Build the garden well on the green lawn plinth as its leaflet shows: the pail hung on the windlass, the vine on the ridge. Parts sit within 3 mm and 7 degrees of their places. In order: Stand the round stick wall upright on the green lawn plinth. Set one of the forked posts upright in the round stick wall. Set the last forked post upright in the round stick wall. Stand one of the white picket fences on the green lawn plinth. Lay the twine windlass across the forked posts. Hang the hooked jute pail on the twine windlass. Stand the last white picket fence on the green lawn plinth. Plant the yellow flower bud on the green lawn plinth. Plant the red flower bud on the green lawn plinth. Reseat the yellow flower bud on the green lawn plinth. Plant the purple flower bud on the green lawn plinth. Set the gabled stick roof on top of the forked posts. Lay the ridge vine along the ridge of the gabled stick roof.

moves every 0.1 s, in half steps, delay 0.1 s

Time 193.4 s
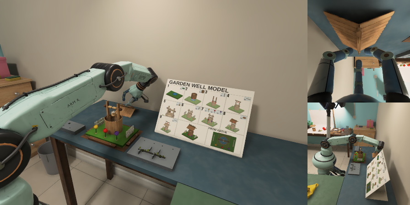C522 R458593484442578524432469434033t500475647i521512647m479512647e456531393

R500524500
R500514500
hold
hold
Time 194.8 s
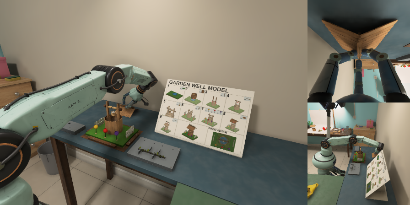C522 R459598484442578524432469434019t500487647i513507647m479512647e457533393

Rt500502500i495497498
Rt500503500i494497498
Rt500504499
R500498500i494496497
R500482497
R499462493
R495448477
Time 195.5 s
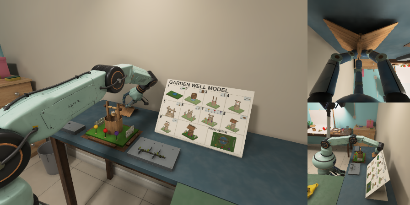C522 R459596484442578524432469434017t500489647i511508647m479512647e457532393

R494438462
R491426448
R488420439
R488418436
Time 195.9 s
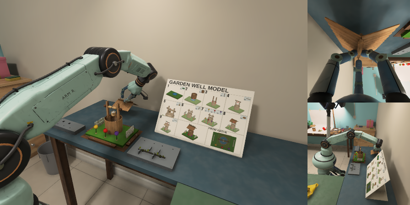C522 R457583476442578524431469434017t500489647i511508647m479512647e454514387

R488416436
R488418436
R488420433
R488426428
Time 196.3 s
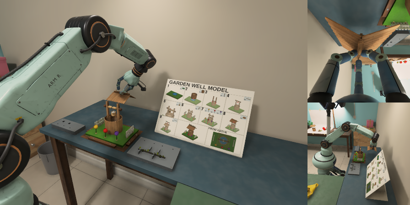C522 R455565462442578525431470434017t500489647i511508647m479512647e449493374

R487436421
R487452409497500500500
R487472404
R492492405
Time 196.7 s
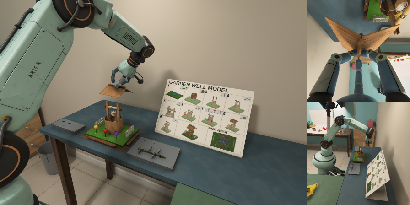C522 R452551444442578525431470435017t500489647i511508647m479512647e443478359

R496506409
R501520424
R505528442
R506528463
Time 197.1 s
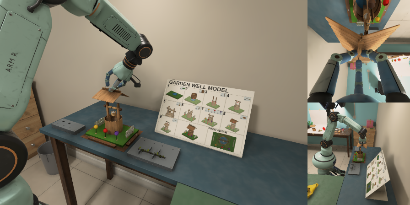C522 R451552425442578525431469435017t500489647i511508647m479512647e437470347

R505522479
R504512490
R503504497
hold
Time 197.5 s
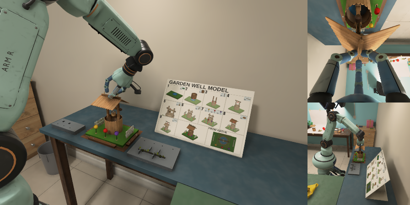C522 R452557419442578524431469435017t500489647i511508647m479512647e437469345

hold
hold
R501500501510496496500
R501500501520490492500
R500500500514492495500
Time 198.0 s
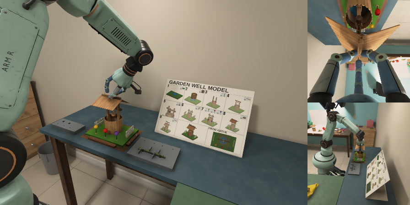C522 R452557419443578525432472433017t500489647i511508647m479512647e437469345

hold
hold
hold
hold
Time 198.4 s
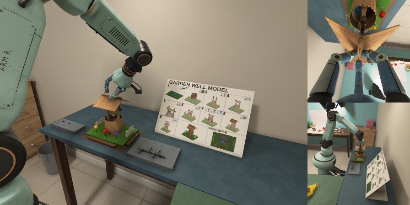C522 R452557419444578528433478429017t500489647i511508647m479512647e436469344

R501502499
R501506499
R503510500
R501510501
R500510500
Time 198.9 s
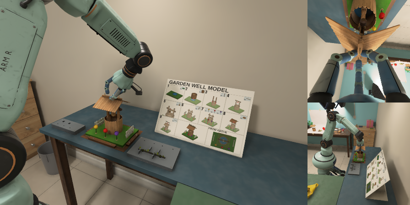C522 R453559419444578528434478429017t500489647i511508647m479512647e437469344

R499510499
R500510500
R500510500
R500508500
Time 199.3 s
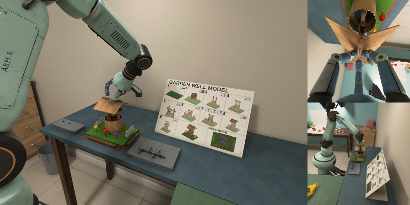C522 R453561419444578528433478429017t500489647i511508647m479512647e438469345

hold
R500502500
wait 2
Rt500495499i504502500
hold
Rt500495499
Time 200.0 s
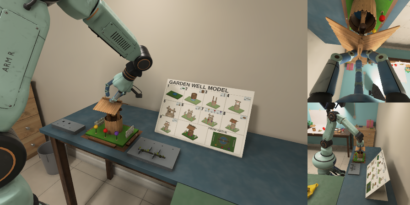C522 R453561419444578528433478429018t500488647i510508646m479512647e438470346

Rt500495499i504502500
Rt500493500i505502500
Rt500491501
Rt500494501i506502500
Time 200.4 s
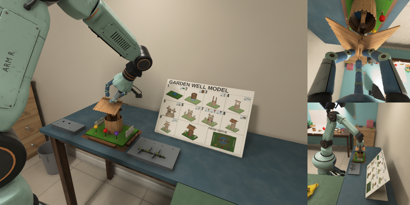C522 R453562419444578528433478429026t500480646i515511646m479512647e438470346

Ri506502501
Ri506503501
Ri506503501
hold
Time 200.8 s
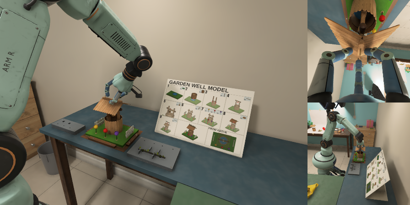C522 R453562419444578528433478429034t500475647i521513646m479512647e438470346

Ri500500501
R500498500i496497500
R500480500i494496499
R500462500i497498499
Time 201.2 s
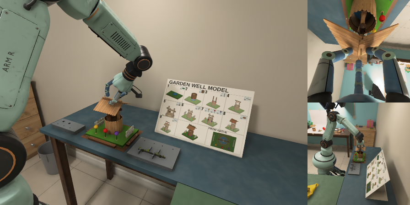C522 R453561419444578528433478429035t500475647i523515647m479512647e438470346

R500456500i500499500
R500460500
R500478500t500501500i502500500
hold
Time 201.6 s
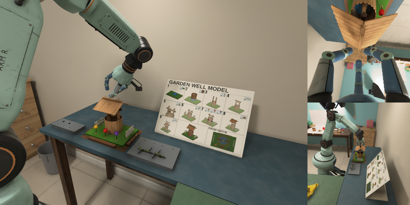C522 R453553419444578528433478429033t500475647i520512647m479512647e435468343

hold
hold
Rt500492503i507504503m493504502
Rt500476505i523513505m477513505
Rt500457503i536521503m461523502
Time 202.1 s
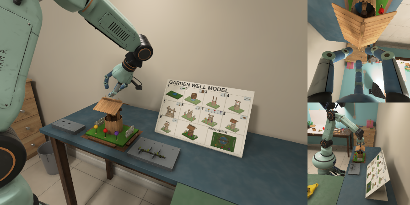C522 R453552419444578528433478429042t500471649i525514648m475514648e435468342

Rt500454498i539522498m461523498
Ri530517495m471517495
Rt500482495
hold
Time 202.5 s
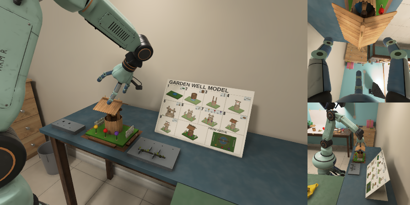C522 R453552419444578528433478429139t500422649i567538648m433539648e435468343

Rm498501499
R500500500503502500500t500506500i496498499m504497499
R504500499504508501500t500514500i490495499m510494499
R509500494507516504500i490495500
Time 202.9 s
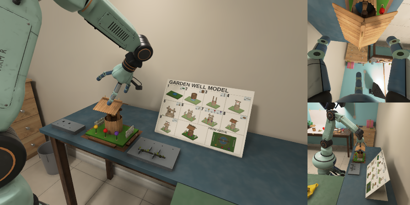C522 R453552419444577530432479429140t500421647i567539647m433539647e435468342

R513504490510524504500t500510499i490494499m509495499
R516504490513530504500t500506500i490494500m510494500
R516504490513534504500t500505500i490494500m511494500
R519504490514536503500t500505500i489494500m511494500
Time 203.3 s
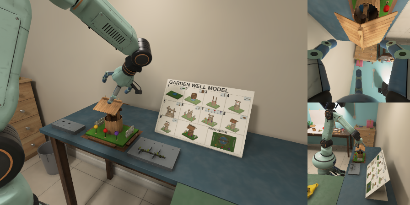C522 R456553418449572547421481442111t500434647i554531646m445531646e433466338

R519504490513536502500t500506500i490494500m511494500
R517504489513534502500t500507500i490494500m511494500
R517506489511534500500t500509500i490494497m511494497
R520506489510536499500t500509500i490494494m510494493
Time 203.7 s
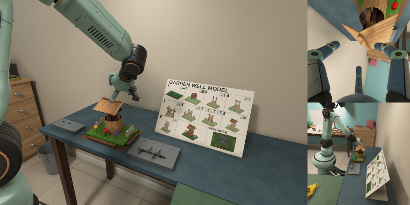C522 R460553416462565566408484463087t500442647i542524646m459524646e428463332

R520504489510538499500t500509500i490494490m511493488
R519504490508538500500t500509500i489494489m511494489
R520506492507536499500t500512494i490494492m510494493
R521506490507536496500t500512490i491495496m509495497
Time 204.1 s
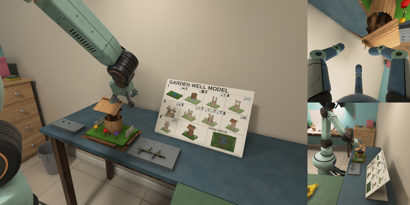C522 R465554414483560578402486490058t500454647i528516635m473516634e422462327

R523506489506536497500t500512488i492495499m505497499
R524504488503538497500t500512491i495497499m505497499
R526506489501538499500t500509495i497498500m503498500
R526506489501538499500t500507498i498499500
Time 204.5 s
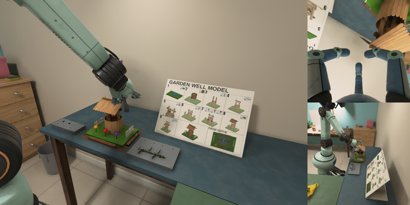C522 R471555412507557582402488517034t500470634i520511633m480512632e417461323

R528506489500538500500t500505500
R530506491497538503500t500505500
R531506489496538504500i499499499m501499499
R530504488494536506500t500504499i496498498m504498498
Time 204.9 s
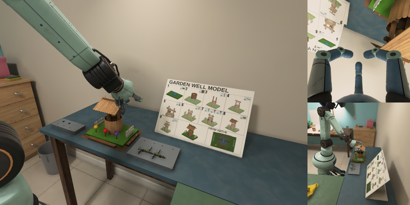C522 R479557410529558576411486544028t500477633i518511633m481511633e415461320

R530504488494536508500t500501500i501500500m500501500
R530504491494536511500i501501501m499501501
R530504491494534514500i502501501
R530504491496532515500
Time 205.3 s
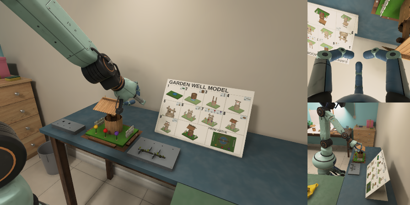C522 R485558407543564564428482567026t500479633i518510633m482511632e415460319

R524504490496526513500
R513506493496518510500
R510508493496514510500
R510508490496514507500
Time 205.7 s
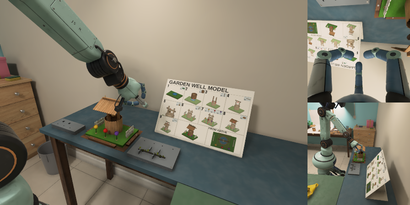C522 R490560405547570554442478579026t500479633i518510633m482511633e416461320

R511512489494518508500
R514524483491526511500
R514534478488530514500
R515536475488530517500
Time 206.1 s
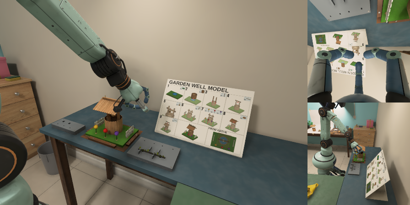C522 R492563402548576544455478586026t500479633i518510633m482511633e419461323

R512538472488530520500
R510540473488530522500
R509542475488528522500
R509542475488526522500
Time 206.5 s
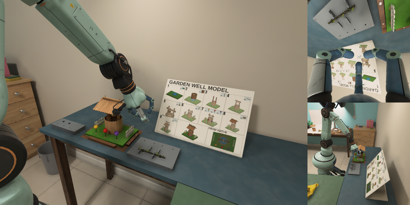C522 R495573395542587525482482597026t500479633i518510633m482511633e424462329

R509540472490528524500
R509540475490528524500
R509540475491528522500
R509540475493528524500
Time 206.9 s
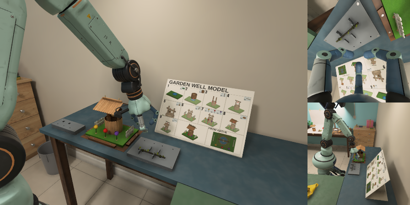C522 R496583389530595510505488599026t500479633i518510633m482511633e431465337

R509538475494526525500
R507538476495526524500
R506534477497524523500
R507528482498520518500
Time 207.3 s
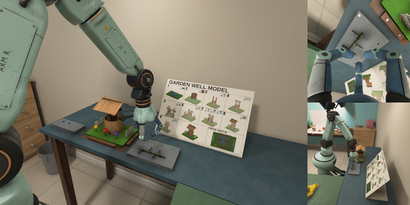C522 R498591383512599501527495596026t500479633i518510633m482511633e439469343

R504522485498516516500
R503516489498512513500
R503510492500508508500
hold
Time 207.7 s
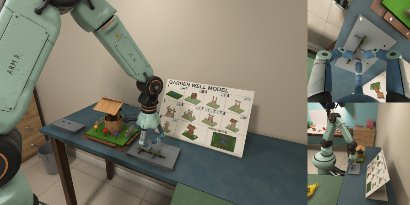C522 R498596380501600500538500592026t500479633i518510633m482511633e446472346

hold
hold
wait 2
R500516500500502500500
R500532500
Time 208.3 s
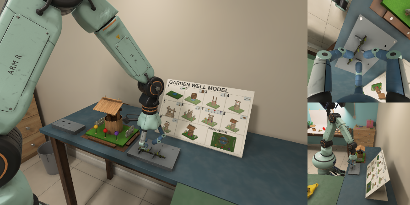C522 R498596380500600500539500592026t500479633i518510633m482511633e447473346

R501536501501502499500
R500532500
R499526499
R500520500
